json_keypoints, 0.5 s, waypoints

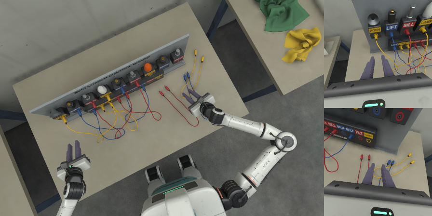R 560 -238 115, 67 21 -71, 31 -95 0, 26. L 488 381 240, 70 9 -70, 13 -99 0, 26. Base. Camera 398 -32 1284, 11 -4 -99, -34 -94 0
{"right": {"points": [479.5, -264.2, 200.7, 552.8, -216.5, 115.4, 566.9, -260.3, 115.5]}, "left": {"points": [403.2, 370.1, 324.1, 490.7, 358.1, 239.6, 484.6, 404.2, 239.5]}, "base": [0.0, 0.0, 0.000]}

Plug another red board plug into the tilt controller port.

{"right": {"points": [494.7, -180.6, 156.9, 562.2, -124.7, 71.8, 581.2, -166.6, 71.8]}, "left": {"points": [403.9, 370.5, 324.4, 490.8, 358.4, 239.3, 485.0, 404.5, 239.5]}, "base": [0.0, 0.1, 0.000]}
